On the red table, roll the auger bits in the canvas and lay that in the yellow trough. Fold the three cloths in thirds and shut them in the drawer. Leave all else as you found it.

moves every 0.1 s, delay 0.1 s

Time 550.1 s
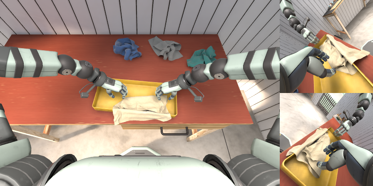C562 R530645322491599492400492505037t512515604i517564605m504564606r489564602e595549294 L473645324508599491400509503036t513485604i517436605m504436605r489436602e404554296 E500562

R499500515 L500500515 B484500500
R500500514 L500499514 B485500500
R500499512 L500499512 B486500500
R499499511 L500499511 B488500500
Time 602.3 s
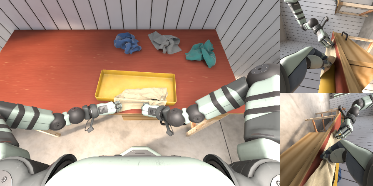C562 R510663312499584554400495506000t510541603i517536603m502545608r489539603e590580302 L473660314542574552411546506000t512460604i518454607m504459605r489462602e387583281 E500562

R501490493498499502500t506524488i498489494m502485492 L503489496
R501489494498499502500t505517493i499493497m502487494 L501489497498501501500
R501489495497499502500i499492496 L500490498497501501500e496491496
R500487497496498502500 L501488500496501502500e496489496
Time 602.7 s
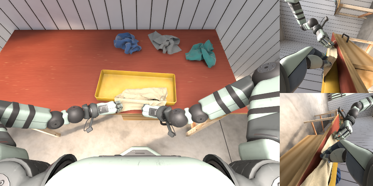C562 R510659310496586551400492505000t509540604i517539604m500545608r489538602e592576301 L474656313541577549411544506000t512459604i519454607m504459605r489462602e386580280 E500562

R500487498496498502500t505518492 L501488501496501502500
R501488500495499502500 L500489502495501502500t508461473
R501488501495499502500 L500490503495501501500
R501487503494499502500 L501490504495501501500
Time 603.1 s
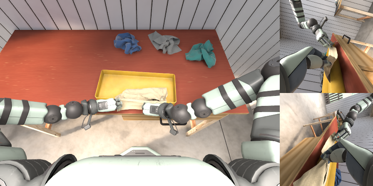C562 R510654310492589545401489504000t509540604i515539604m500545608r489538602e593569301 L474652314540581543410543504000t512459604i519454607m504459605r489462602e385575279 E500562

R501488504494499502500 L501490505494502501500
R501489505493500502500 L501490506493502502500
R500489507493500502500 L501491507493501502500
R500490508492499502500 L501492507493501501500
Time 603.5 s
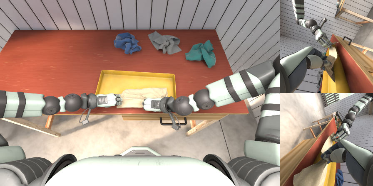C562 R510650312489593536401487505000t509540604i515539604m500545608r489538602e593561300 L474648316539585535409541502000t512459604i519454607m504459605r489462602e386570281 E500562

R501491509491499502500 L500493508492501501500
R501492510491499502500 L500493509492501502500
R501493511491500502500 L501494510491501502500
R501494511490500502500 L501495510491501501500
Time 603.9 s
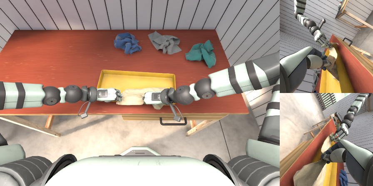C562 R510647316486596524401484505000t509540604i515539604m500545608r489538602e592555299 L474646320538590524408539498000t512459604i519454607m504459605r489462602e388566284 E500562

R501495512489500502500 L501496510490502501500
R500497512489500502500 L500497510490502501500
R500498507 L500498506494501501500
R500499502498500501500
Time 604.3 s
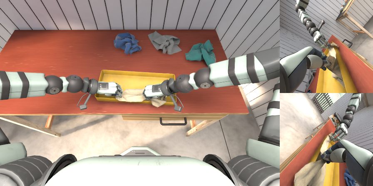C562 R510645320484598510402483508000t508540604i515539604m500545608r489538602e591554299 L474645323537592511408538495000t512459604i519454607m504459605r489462602e391563287 E500562

R501499499
L500499498
hold
hold
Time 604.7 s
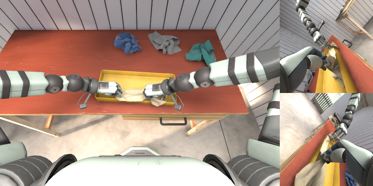C562 R510645320483598510402482508000t508540604i515539604m500545608r489538602e591554299 L474645324537592512407538495000t512459604i519454607m504459605r489462602e391563287 E500562

hold
R499499503498499500500 L500501504497500500500
R498498508495499501500 L500502508495501500500
R498499511494499501500 L501503511494501500500
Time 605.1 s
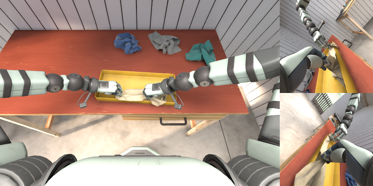C562 R510645322483598507402482507000t508540604i515539604m500545608r489538602e590554300 L474645325537593508407537494000t512459604i519454607m503459605r489462602e393564289 E500562

R500501512494500501500 L501503512494501500500
R500503511494500501500 L501504511494501501500
R500504510495500501500 L501505510494501501500
R500505510495500500500 L501506511494500501500
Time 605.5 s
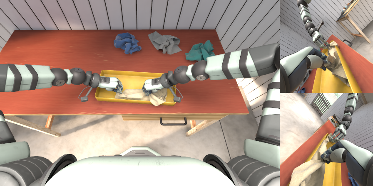C562 R510646326481598498402482509000t508541604i515539604m500545608r489538602e588556302 L474647330536593499407536492000t512459604i519454607m503459606r489462602e397565293 E500562

R501505510495500500500 L500507511494500501500
R500507510494500501500 L500508510495501501500
R500507510494500501500 L500508509495501500500
R500508509494500501500 L501508509494501500500
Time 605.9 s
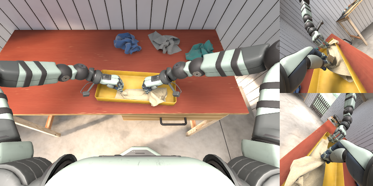C562 R510649331481598490402482510000t508541604i515539604m500545608r489538602e585560304 L474651334536593491407535490000t512459604i519454607m503458606r489462602e401568297 E500562

R500508507495500501500 L501509508494501501500
R500509506495501501500 L501510506495501501500
R501508505495501500500 L501510505495500501500
R501505503497500500500
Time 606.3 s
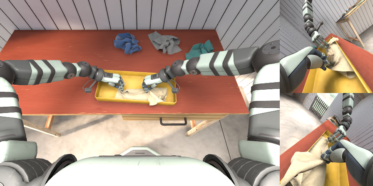C562 R510653334480596483402482512000t508541604i515539604m500545608r489538602e582564305 L474655337534592483406533488000t512459604i519454607m503459606r489462602e405572300 E500562

R500502500 L500502500499500500500
R500500499500500500500
hold
hold
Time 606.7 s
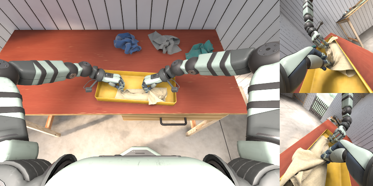C562 R510654334480596481402482512000t508541604i515539604m500545608r489538602e582565306 L474656338535592482406533488000t512459604i519454607m503459606r489462602e406573300 E500562

hold
R500500501499500500500 L500501501499500501500
R500500502497500500500 L500502502497500501500
R501501504496500500500 L500504503496501501500
R501502505495500500500 L500505504495501501500
